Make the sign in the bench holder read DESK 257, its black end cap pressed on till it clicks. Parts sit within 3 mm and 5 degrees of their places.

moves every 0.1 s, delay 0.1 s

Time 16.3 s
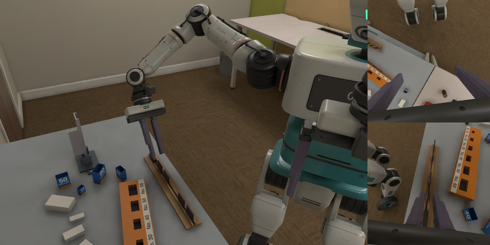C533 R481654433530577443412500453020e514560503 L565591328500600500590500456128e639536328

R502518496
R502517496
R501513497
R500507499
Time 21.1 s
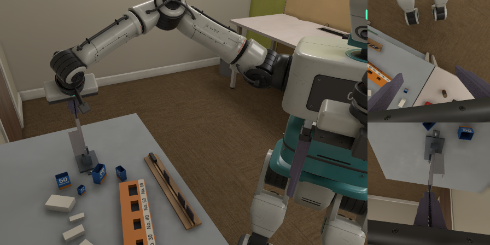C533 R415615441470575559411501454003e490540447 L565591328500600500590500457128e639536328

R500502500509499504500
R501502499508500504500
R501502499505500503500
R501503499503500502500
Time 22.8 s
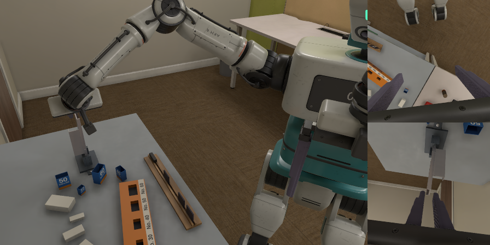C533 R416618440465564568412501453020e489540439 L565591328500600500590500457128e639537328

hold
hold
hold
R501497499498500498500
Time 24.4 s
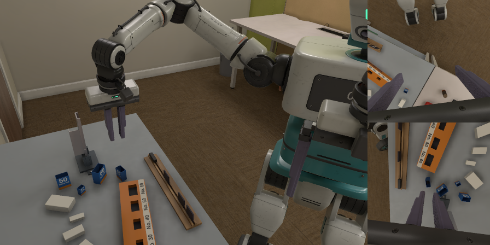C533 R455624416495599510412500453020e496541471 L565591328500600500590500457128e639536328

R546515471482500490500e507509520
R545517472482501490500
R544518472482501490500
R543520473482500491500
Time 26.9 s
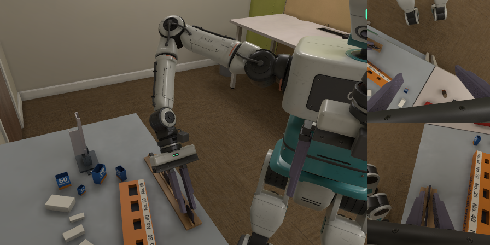C533 R507662383530576443412500453020e492564481 L565591328500600500590500457128e639536328

hold
hold
hold
hold
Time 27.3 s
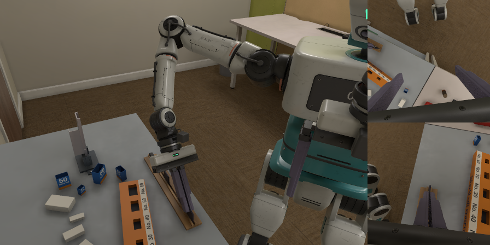C533 R507662383530576443412500453003e492564481 L565591328500600500590500457128e639536328

hold
R500494500
R499486500
R499477501501500500500
R497469502502500500500
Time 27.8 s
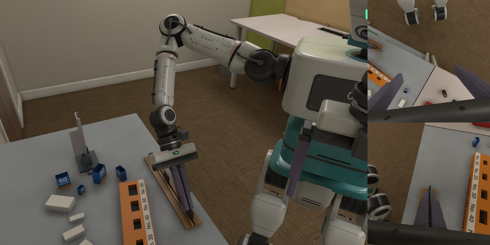C533 R507659383530576443412500453003e493562482 L565591328500600500590500457128e639536328

R488465508505500502500
R480465514508500504500
R473466518511499506500
R469466521514499506500
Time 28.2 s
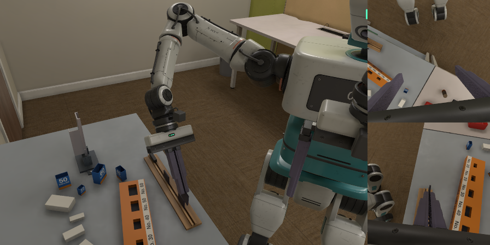C533 R502645387527582449411500454003e499554486 L565591328500600500590500457128e639536328

R467467523515500507500
R466468524515500507500
R465471525515500507500
R463474526515500507500
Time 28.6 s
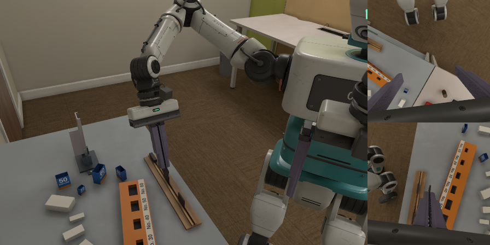C533 R487630397518593468412501453003e502547486 L565591328500600500590500457128e639536328

R460477528515500508500
R458480529516500508500
R457483530516500508500
R457486530516499508500
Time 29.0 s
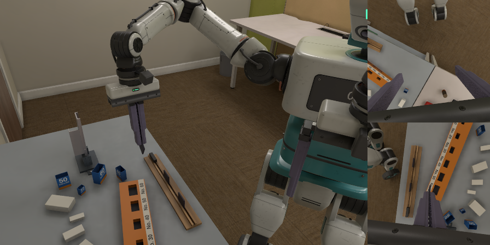C533 R470619408507599490411501453003e501542481 L565591328500600500590500457128e639536328

R456488531516499508500
R455490531515500508500
R454492531515500508500
R454493531515500508500e494492478
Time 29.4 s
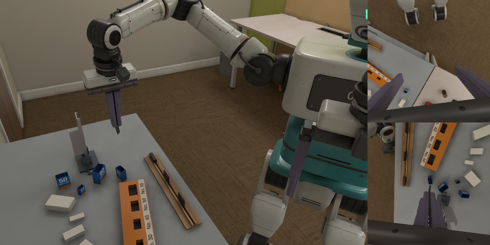C533 R450613422496599513412502453003e498539473 L565591328500600500590500457128e639536328

R455494531515499509500e494492477
R456493531515499509500
R458493528514499508500
R463494524512500507500
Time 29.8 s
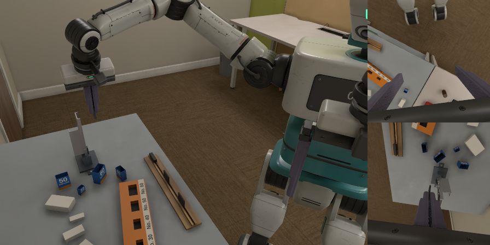C533 R428610437483591537411502454003e494537461 L565591328500600500590500457128e639536328

R473496517509500505500
R484497511506499503500
R493498505
hold
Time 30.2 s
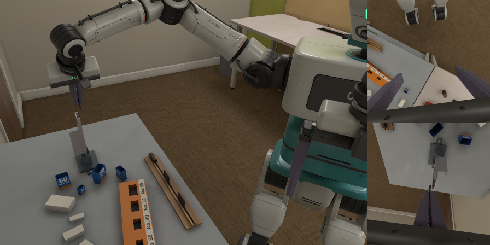C533 R419608443478585547411503454003e492538457 L565591328500600500590500457128e639536328

hold
hold
hold
R499506497499500501500
R499511494499500502500
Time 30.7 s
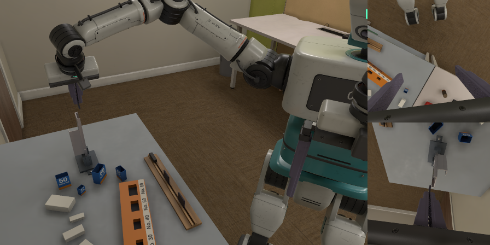C533 R418608443477585548412502453003e492538457 L565591328500600500590500457128e639536328

R499514494501500502500
R499513495502500502500
R498510498503500503500
R496506499504500503500
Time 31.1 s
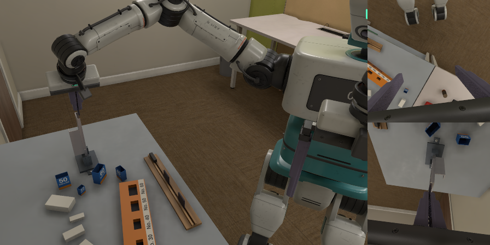C533 R417614441474583549412500453003e491540455 L565591328500600500590500457128e639536328

R496503501506500503500
R497502502508500504500
R498502501509500505500
R500501500510500505500e500496480
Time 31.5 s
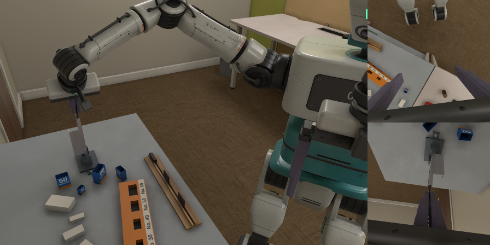C533 R416615442470576557411500453003e490539449 L565591328500600500590500457128e639536328

R500501500509500505500
R501502499507500504500
R501503499505500502500
R500503499503500501500
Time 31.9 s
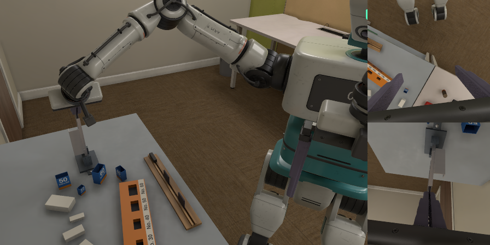C533 R416616441465566566411500454003e490539442 L565591328500600500590500457128e639536328

R500504499501500501500
R501505499
hold
hold
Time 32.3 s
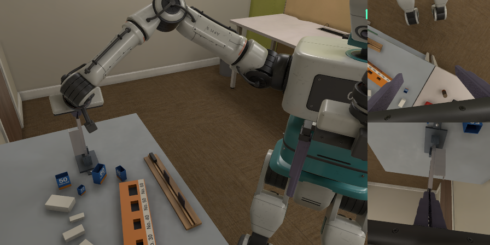C533 R416618441464565567411499454003e489539441 L565591328500600500590500457128e639536328

hold
R500500500501500500517
hold
R500500500500500500500
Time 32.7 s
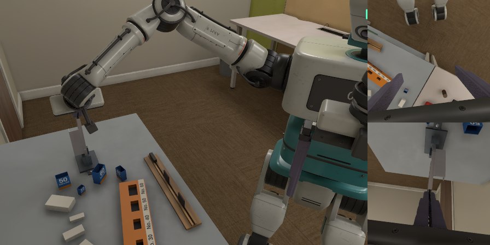C533 R416618441464564568411500453003e489540440 L565591328500600500590500457128e639536328

hold
hold
hold
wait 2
R501495500497500499510
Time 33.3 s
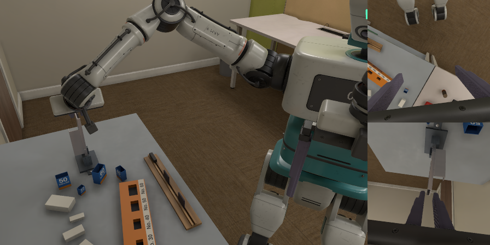C533 R416618441464565568411500454020e489540441 L565591328500600500590500457128e639536328

R503491499494500497500
R513493500490500495500
R525499501487500493500
R537509502485500492500e514493544
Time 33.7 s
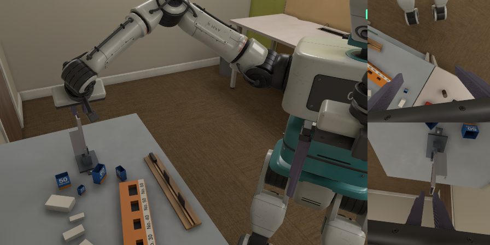C533 R422616441469576557412499453030e492537452 L565591328500600500590500457128e639536328

R545517503484500491500e516495546
R548521503484500491500e518497544
R548522503484500491500e520498540
R547525502485501492500
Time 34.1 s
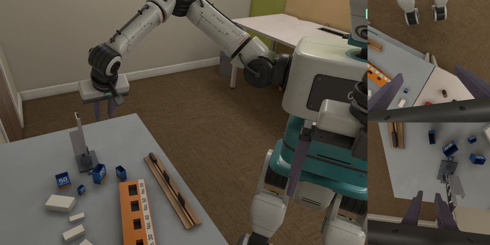C533 R440623442478589540412499453030e498535467 L565591328500600500590500457128e639536328

R545527502486501492500
R541530502486500492500
R538534502487500492500
R534538502488500493500
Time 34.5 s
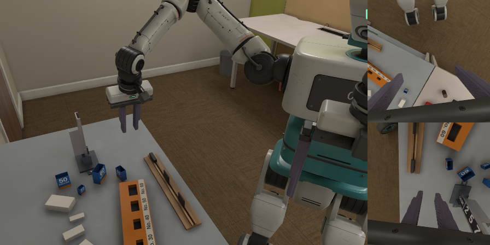C533 R461638443490598517412499453030e508535484 L565591328500600500590500457128e639536328

R530540501490500494500
R525537501491500495500
R521533501492500496500
R516524501495500497500
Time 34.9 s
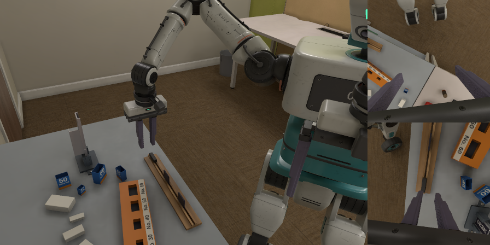C533 R472654444498600503412499453030e509539488 L565591328500600500590500457128e639536328

R510515500497500498500
hold
R501501500
R500500500
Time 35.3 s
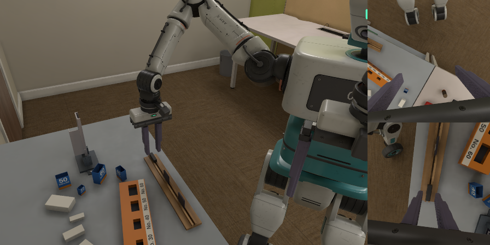C533 R475658444500600500412500453030e509540489 L565591328500600500590500457128e639536328

hold
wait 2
R500504500
R499509500
R499513501500501499500
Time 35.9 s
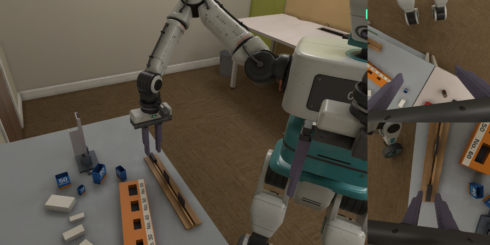C533 R475659444500600500412500453030e508540488 L565591328500600500590500457128e639536328

R500515501
R500513500
R500510500
R500506500
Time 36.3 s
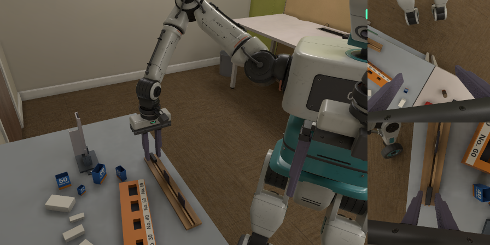C533 R475665444501600500411501454030e505543487 L565591328500600500590500457128e639536328

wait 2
R500499500500500500470
hold
R500500500
hold
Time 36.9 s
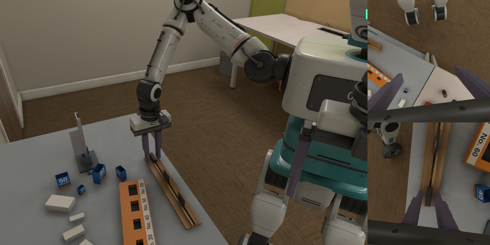C533 R475666444501600500411501454019e504544487 L565591328500600500590500457128e639536328

hold
hold
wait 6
R501494500
R500486500
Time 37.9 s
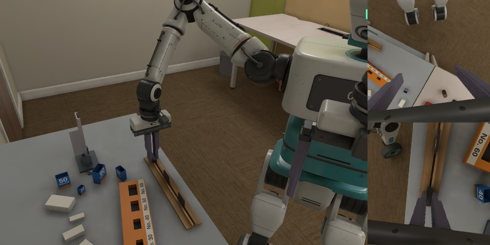C533 R475666444501600500411501454012e505543487 L565591328500600500590500457128e639536328

R499475500
R497467501
R490460502501500501500
R483456502502499501500
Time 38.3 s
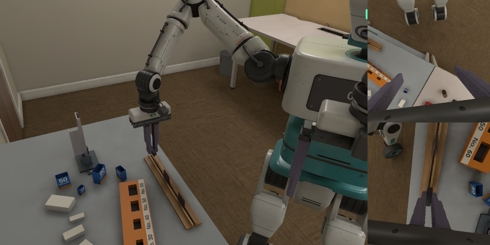C533 R474654445500600500411500454012e512538490 L565591328500600500590500457128e639536328

R478455502502500501500
R474455503502500501500
R470456504503500502500
R466459505504500502500
